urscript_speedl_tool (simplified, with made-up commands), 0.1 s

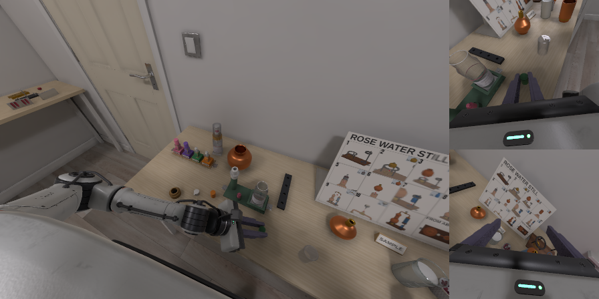R 573 285 -2, 27 55 79, 91 -41 -2, 128. L 125 556 160, 77 63 8, 10 0 -99, 21. Base. Head 20 46. Camera 1341, 0 72 70, 100 0 0

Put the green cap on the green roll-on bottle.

right: speedl(in_tool([0.000, 0.000, 0.000, 0.00, 0.00, 0.00]), a=5)
right: rq_move(0)
left: speedl(in_tool([0.071, -0.128, -0.153, 0.30, -0.01, -0.25]), a=5)
left: rq_move(255)
set_base([0.000, 0.000, 0.00])
set_head([0.00, 0.00])
